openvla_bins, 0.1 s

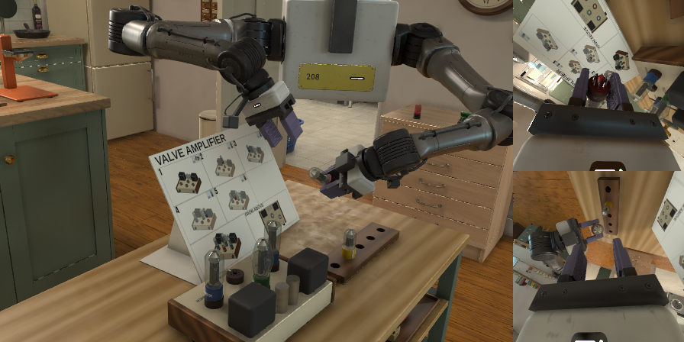R 58 -73 1018, 50 81 31, -72 20 66, 44. L 160 28 1083, -65 38 66, -13 80 -58, 30. Base. Camera 602, 4 -94 -34

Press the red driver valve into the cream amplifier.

128 128 128 128 128 128 119 118 123 122 120 131 148 0 128 128 128
